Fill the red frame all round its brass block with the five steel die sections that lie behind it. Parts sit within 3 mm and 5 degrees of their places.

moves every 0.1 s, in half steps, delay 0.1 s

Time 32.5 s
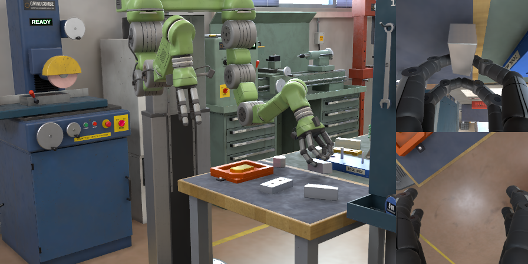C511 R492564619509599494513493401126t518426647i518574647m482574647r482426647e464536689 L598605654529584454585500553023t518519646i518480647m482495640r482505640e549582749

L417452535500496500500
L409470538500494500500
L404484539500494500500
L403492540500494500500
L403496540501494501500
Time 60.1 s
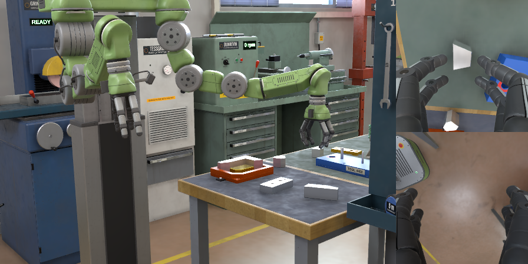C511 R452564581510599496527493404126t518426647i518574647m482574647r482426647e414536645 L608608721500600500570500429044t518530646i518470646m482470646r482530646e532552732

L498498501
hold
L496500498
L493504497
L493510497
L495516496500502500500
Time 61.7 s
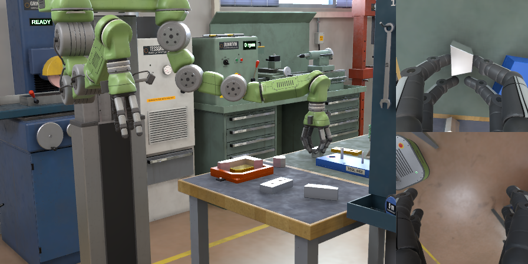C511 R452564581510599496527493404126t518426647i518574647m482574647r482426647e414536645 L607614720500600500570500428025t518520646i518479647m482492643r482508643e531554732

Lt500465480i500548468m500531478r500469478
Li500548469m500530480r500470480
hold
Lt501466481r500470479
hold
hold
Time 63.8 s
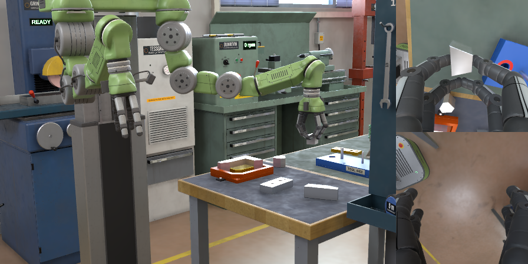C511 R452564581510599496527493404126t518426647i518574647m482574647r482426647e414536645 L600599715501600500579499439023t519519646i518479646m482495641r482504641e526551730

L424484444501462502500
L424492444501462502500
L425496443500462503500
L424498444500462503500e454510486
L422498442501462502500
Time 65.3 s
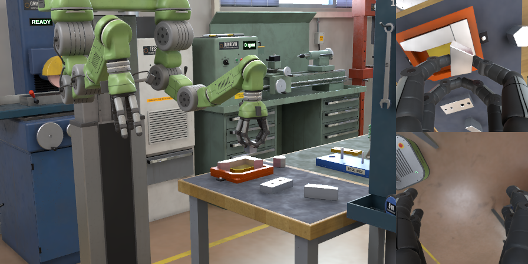C511 R452564580510599496527493404126t518426647i518574647m482574647r482426647e414536645 L542596669500600500592500538023t518519646i518479646m482495641r482505641e493562722

L430504449500466500500i501548469
L440508457500470500500i501548469
L454510466498476501500i501548469
L471512479498484501500i501548469
L484510492
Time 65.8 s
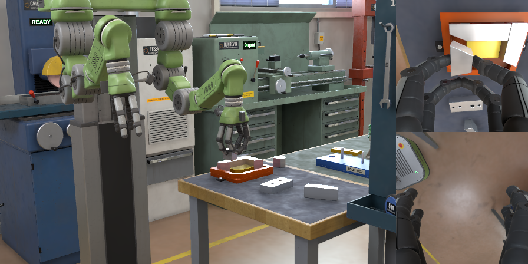C511 R452564580510599496527493404126t518426647i518574647m482574647r482426647e414536645 L526599657501600500579499562023t518519646i518479646m482495641r482504641e488565719

L494506499
L498500501500500503500
hold
Le494458512
hold
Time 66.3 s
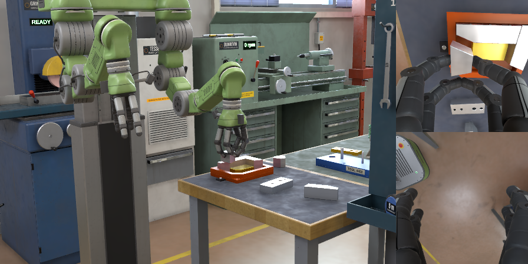C511 R452564580510599496527493404126t518426647i518574647m482574647r482426647e414536645 L525600656500600500578500563023t518519646i518479646m482495641r482505641e488566718

hold
L500498503
L500500503
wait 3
L501498504
L500502507
L499504508
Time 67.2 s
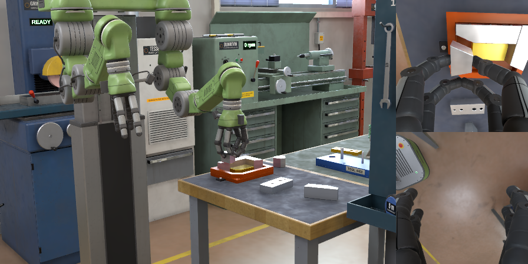C511 R452564580510599496527493404126t518426647i518574647m482574647r482426647e414536645 L525601657500600499578500563023t518519646i518479646m482495641r482505641e488566718

L499506508502498499500e498502504
L499508506e500500503
L498508501500500500500e501500502
L498508501e501502502
L498508501e501502502
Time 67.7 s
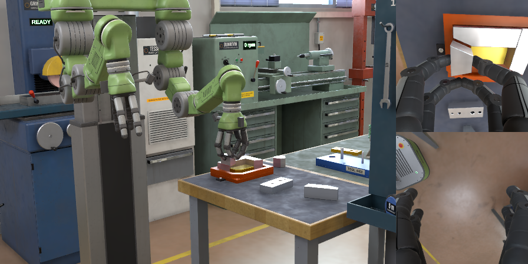C511 R452564580510599496527493404126t518426647i518574647m482574647r482426647e414536645 L526603658500600500577500563023t518519646i518479646m482495641r482505641e488567720

L500508503e501500502
L498508504e500500503
L496506505e500500503
L497506507e500500503
L499506506e500500503
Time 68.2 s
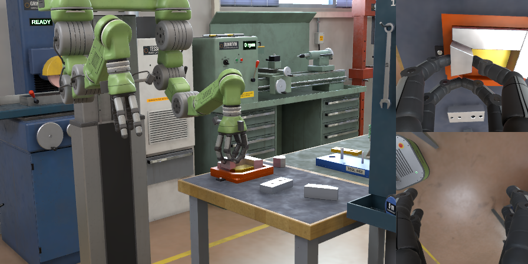C511 R452564580510599496527493404126t518426647i518574647m482574647r482426647e414536645 L525606658500600500577500563023t518519646i518479646m482495641r482505641e487568721

L500508503e501502502
L498508501e500502500
L498508501e500502500
L498508501
L500508503
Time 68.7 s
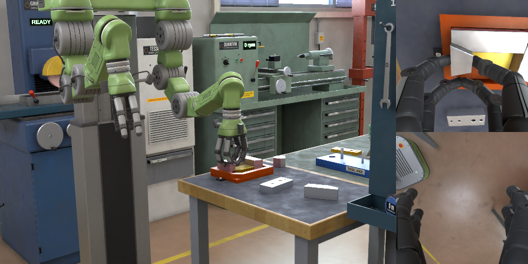C511 R452564580510599496527493404126t518426647i518574647m482574647r482426647e414536645 L525609658500600500577500563023t518519646i518479646m482495641r482505641e486569722

L500508503
L500508503
L498506501
hold
hold
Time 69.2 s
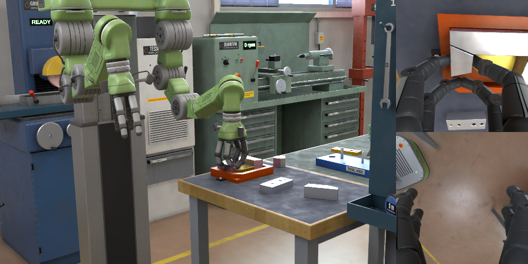C511 R452564581510599496527493404126t518426647i518574647m482574647r482426647e414536645 L525611658500600500577500563023t518519646i518480646m482495641r482505641e486570722

hold
Lt500481493i500528489m500517491r500483491
Lt499500500i500501500m500501500r500499500
Lt500501500i500499500m500499500r500501500
L500502503t500501500i500499500
L500500503t500501499i500499499m500499499r500501499
L500496503t500502500i500498500m500498500r500502500
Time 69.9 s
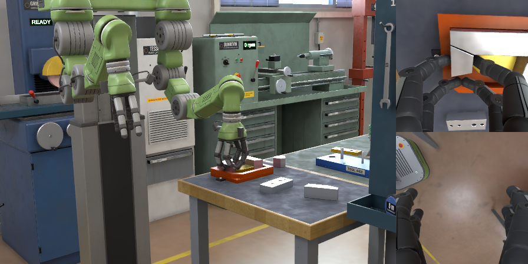C511 R452564580510599496527493404126t518426647i518574647m482574647r482426647e414536645 L525611658500600500577500563028t517521646i518477647m482493642r482507642e486570722

L500488503t501509500i500492500m500486503r500515503
L500478503500502500500t501509500i500491500m500482504r500518504
L502464506500510500500t501505500i500495500m500483503r500517503
L509452509500522500500t500500501i500500501m500490502r500510502
L525450519500540500500t500504500i500497500m500490501r500510501
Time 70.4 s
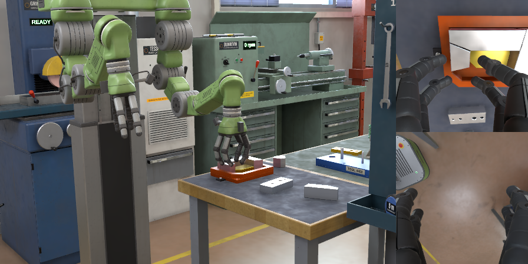C511 R452564580510599496527493404126t518426647i518574647m482574647r482426647e414536645 L526606659500600500581500559045t518530646i518469646m482475645r482525645e487567722

L541454530500558500500t500504500r500508501
L552464539500568500500
L558474547500572500500
L558484552502572499500
L560492553502572499500
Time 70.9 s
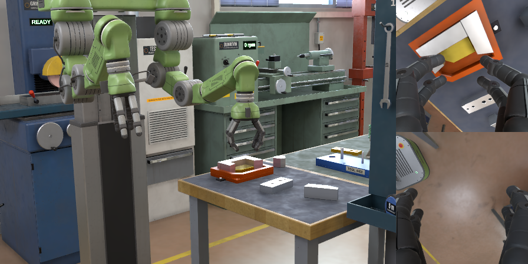C511 R452564580510599496527493404126t518426647i518574647m482574647r482426647e414536645 L538596668500600499600500507051t518534646i518466646m482467646r482533646e489557723

L558498552502572499500m500499501e517490507
L560500553500572500500e521498505
L560504551500572500500e522500504
L560510551500572497500e522500504
L556520548500572497500e521502505
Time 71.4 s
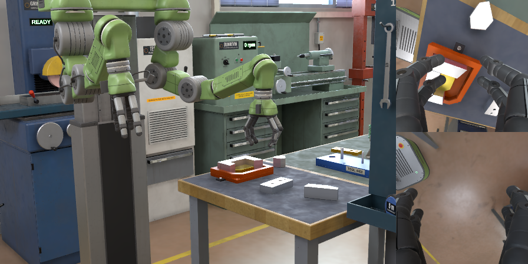C511 R452564580510599496527493404126t518426647i518574647m482574647r482426647e414536645 L555597681499600500583501445051t518534646i518466646m482466647r482534646e494554725

L550528543500568497500
L536534531499558498500
L521538519500546500500
L510530510502528499500
L502522506500512497500
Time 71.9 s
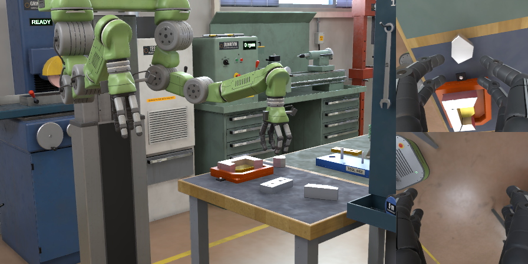C511 R452564581510599496527493404126t518426647i518574647m482574647r482426647e414536645 L565605690499600500544500410051t518534646i518466646m482466647r482534646e499555727

L500510503499504498500
hold
hold
hold
L498502501
L498506501
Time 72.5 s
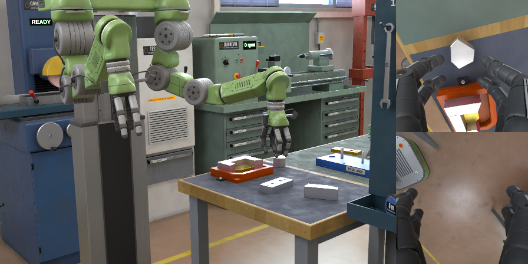C511 R452564581510599496527493404126t518426647i518574647m482574647r482426647e414536645 L565607690500600500541500409051t518534646i518466646m482466647r482534646e498557727

L498512501
L498516501
L497520500
L497520500t500498500i500503500m500503500r500497500
L498516501t500492500i500508500m500509500r500492500
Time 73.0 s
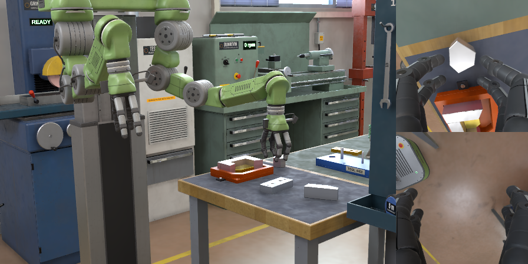C511 R452564581510599496527493404126t518426647i518574647m482574647r482426647e414536645 L565612690500600500541500409051t518534646i518466646m482466647r482534646e498558727

L500508503t500488500i500512500m500512500r500488500
Lt500488500i500512500m500513500r500488500
L498500501t500492500m500513500r500488500
Lt500494498i500510497m500508497r500493498
Lt500480492i500530488m500524488r500477489
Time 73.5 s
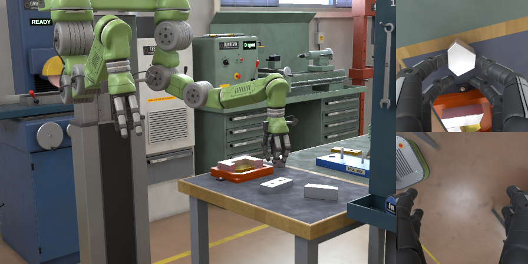C511 R452564581510599496527493404126t518426647i518574647m482574647r482426647e414536645 L565613690500600500541500409035t518524648i518474648m482483647r482518647e498559727

Lt500468484i500545474m500536476r500464477
Lt500465481i500549470m500534476r500466476
Lt500463481i500551469m500529481r500471481
Lm500528482
hold
Lm500528481r500471480
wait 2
L498490501
L498480501
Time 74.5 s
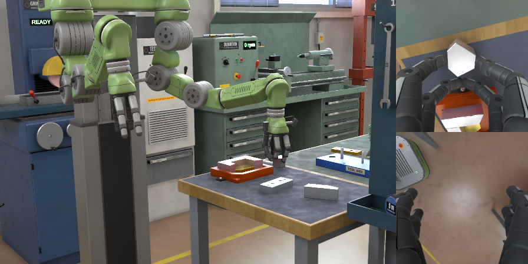C511 R452564580510599496527493404126t518426647i518574647m482574647r482426647e414536645 L565614690500600500541500409032t518523646i518475646m482496640r482506641e498560727

L496460498
L493446493500494497500
L486446488502472499500
L481458484500450500500
L479468478500438500500
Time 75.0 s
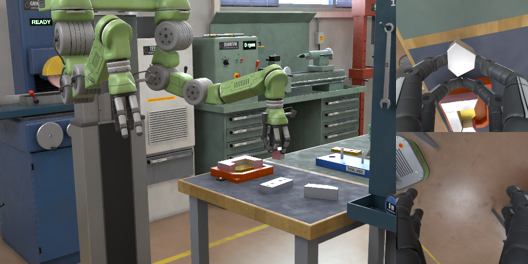C511 R452564581510599496527493404126t518426647i518574647m482574647r482426647e414536645 L564605688500600500549500413032t518522646i518475646m482496640r482506641e498556727

L477476475500434500500
L476480473500434500500
L473484472500434500500
L472488471500434500500
L472490471500434500500e498504490
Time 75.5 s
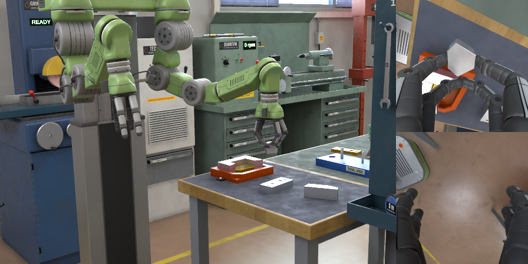C511 R452564580510599496527493404126t518426647i518574647m482574647r482426647e414536645 L558599681500600500590500455032t518522646i518475646m482496640r482506641e497557725

L472492471500432500500e496498491
L472492471500432500500e494496492
L472494471500434500500e496498491
L472496471500434500500e496498491
L472496471500434500500e495498489
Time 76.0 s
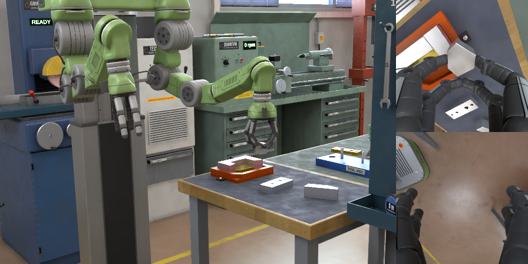C511 R452564580510599496527493404126t518426647i518574647m482574647r482426647e414536645 L551598673500600500599500515032t518522646i518475646m482496640r482506641e495558722

L472496471500432500500e496498488
L472498471500432500500e496500488
L470498472498434501500e495498489
L470498472498434501500e495500489
L473498472500432500500e496498488
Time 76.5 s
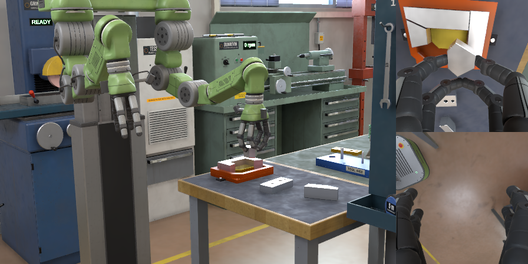C511 R452564580510599496527493404126t518426647i518574647m482574647r482426647e414536645 L544598665501600500572499570032t518522646i518475646m482496640r482506641e493558720

L473500472500434500500e497502485
L473500472500438500500e498504487
L477502477498446501500e498502490
L482502481498456501500
L486504488500474500500
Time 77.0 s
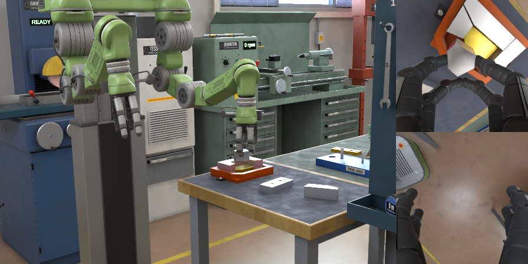C511 R452564580510599496527493404126t518426647i518574647m482574647r482426647e414536645 L537599657501600500522499597032t518522646i518475646m482496640r482506641e492558717

L490504492500488500500
L493502497
L497498500498500501500
hold
hold
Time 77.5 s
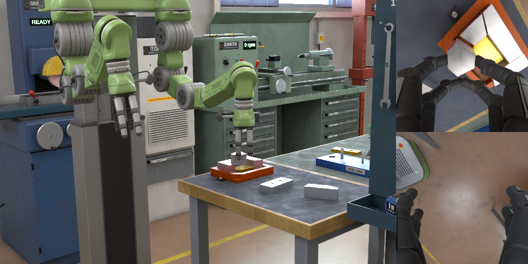C511 R452564580510599496527493404126t518426647i518574647m482574647r482426647e414536645 L535600655501600500510500600032t518522646i518475646m482496640r482506641e492560716

hold
L498502504
L499506506
L499508506
L500506503
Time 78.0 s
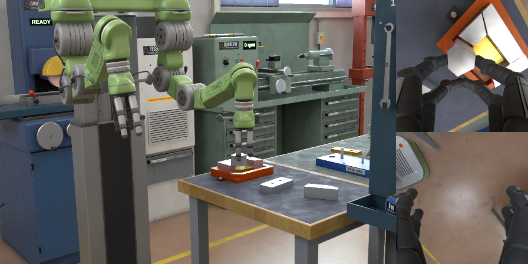C511 R452564580510599496527493404126t518426647i518574647m482574647r482426647e414536645 L535602655500600500510500599032t518522646i518475646m482496640r482506641e492560716

L498508501
L498508501
L497508502
L497508502
L496508505
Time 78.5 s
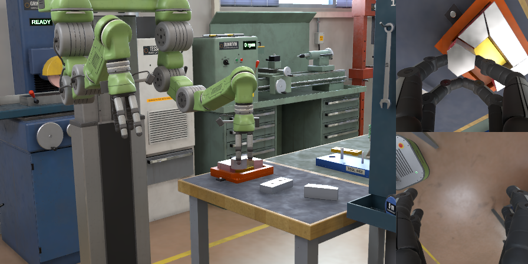C511 R452564580510599496527493404126t518426647i518574647m482574647r482426647e414536645 L535605655500600500510500599032t518522646i518475646m482496640r482506641e492562716

L496506505
L495506503
L497508502
L498508501
L500508503
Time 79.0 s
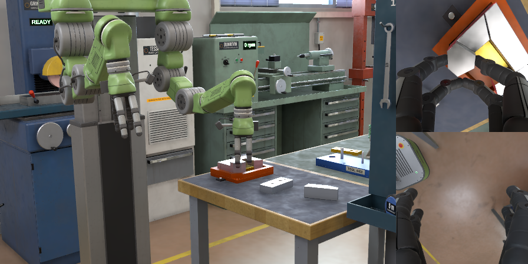C511 R452564580510599496527493404126t518426647i518574647m482574647r482426647e414536645 L534608656500600500510500599032t518522646i518475646m482496640r482506641e491564717

L500508503
L500508503
L498508501
L498506501
L498502501
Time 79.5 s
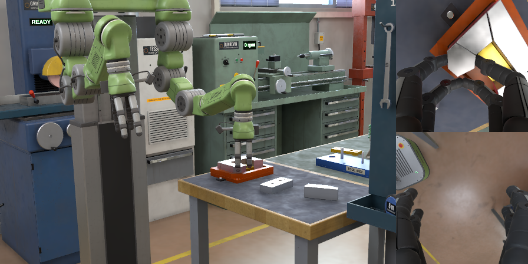C511 R452564580510599496527493404126t518426647i518574647m482574647r482426647e414536645 L534611656500600500510500599032t518523646i518475646m482496640r482506641e491566718

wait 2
L498504501t500472488i500541480m500522486r500477486
L500502503t500490497i500516496m500508496r500491496
Lt500501500i500500501m500500501r500500501
L500502503t500501500i500499500m500499500r500501500
L500500503t500501500i500499500m500499500r500501500
L500498503t500502500i500499499m500499499r500501499
L498492501t500505500i500496500m500492501r500508501
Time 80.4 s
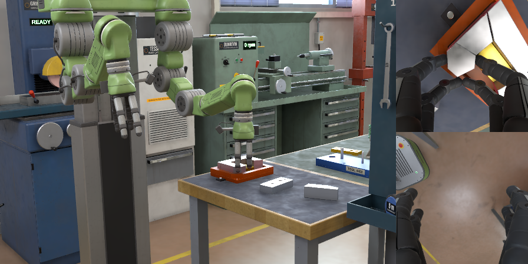C511 R452564580510599496527493404126t518426647i518574647m482574647r482426647e414536645 L534611656500600500510500599037t518525647i518472647m482494641r482508642e491566717

L498486501t500512500i500489499m500478504r500520503
L501474502t500508500i500491500m500477505r500521504
L508462497500500497500t500498500i500501500m500487503r500511503
L534458476499506488500i500507500r500504502
L560464453498510480500m500499501
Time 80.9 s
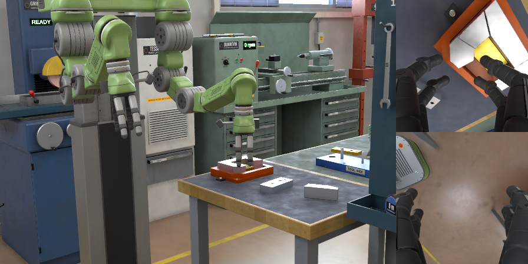C511 R452564581510599496527493404126t518426647i518574647m482574647r482426647e414536645 L536604655502600500510500599050t518532647i518466647m482473646r482528646e492563716

L576480437496512473500
L581492428495512472500i500502500
L583500424493512473500
L581502424492514471500e527488452
L577502421492514471500
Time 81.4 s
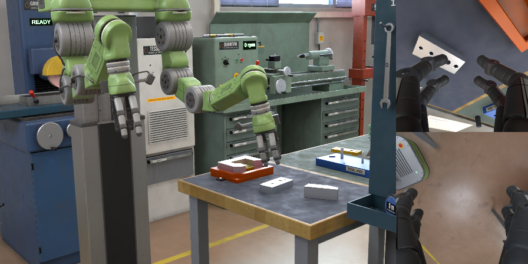C511 R452564580510599496527493404126t518426647i518574647m482574647r482426647e414536645 L557601637524597496521499598042t518529647i518471647m482471647r482528647e500561703

L574500418490514473500r500501500
L575498415489514471500
L572498415488514472500
L568500416489514474500
L561504423489512474500
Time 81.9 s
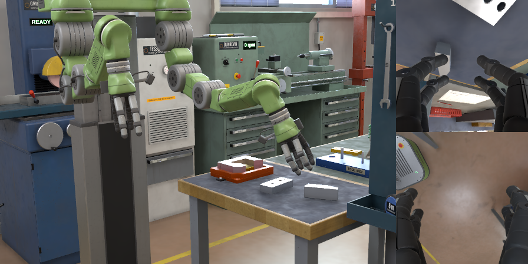C511 R452564580510599496527493404126t518426647i518574647m482574647r482426647e414536645 L578601614545588485533499594042t518529647i518471647m482471647r482529647e507555690

L547508438488510476500
L533512457490510482500
L518514477493506490500
L505514494
hold
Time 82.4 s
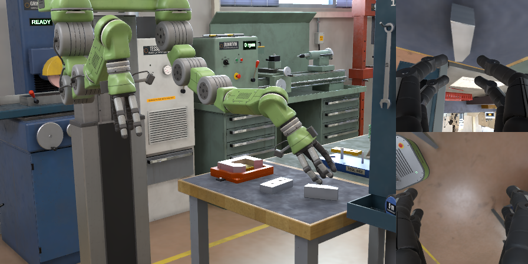C511 R452564580510599496527493404126t518426647i518574647m482574647r482426647e414536645 L588604601556579477539499592042t518529647i518471647m482471647r482529647e512550682

hold
hold
L500502503
L500506503
L497512502
